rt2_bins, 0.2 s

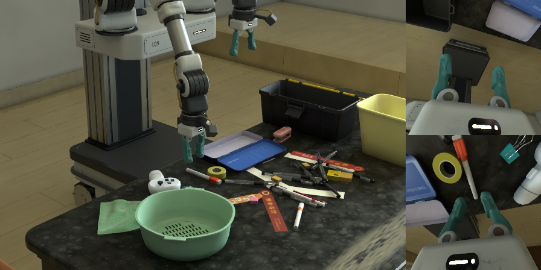R 506 -320 488, 0 0 -100, -1 -100 0, 26. L 402 5 683, 0 0 -100, 0 -100 0, 72. Camera 1585 -1495 1225, -61 69 -39, 75 67 0

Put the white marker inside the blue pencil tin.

0 127 128 121 128 128 128 163 128 128 128 128 128 128 0
